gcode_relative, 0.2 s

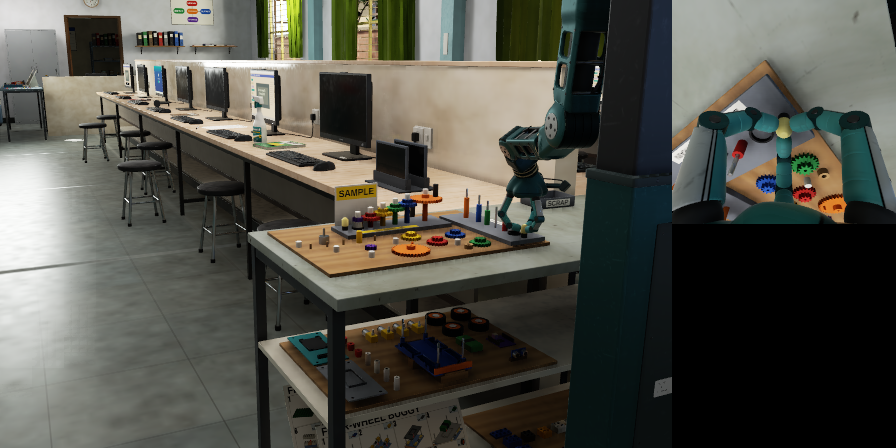R 389 -132 810, -1 0 -100, -43 90 0, 16, tips 0 -16 137, 14 8 136, -14 8 137. Base. Camera -960 968 1241, 89 -38 -24, -40 -92 0

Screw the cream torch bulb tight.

G91 G1 X-0.3 Y-0.1 Z0.2 A-0.2 B0.2 C0.7 S0.0
M100 (thumb) 0.0 -1.6 -0.5
M100 (index) 0.6 0.6 0.5
M100 (middle) -0.5 0.6 0.2
